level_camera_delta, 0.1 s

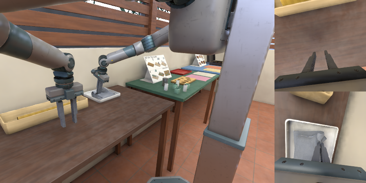R -287 396 1085, -23 95 19, -73 -30 61, 4. L -283 348 558, -3 100 3, 67 0 75, 38. Base. Camera 430, 1 33 94, 100 -4 0

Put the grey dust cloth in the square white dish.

R499500501500500500496 L500500500500500500500 B500500500
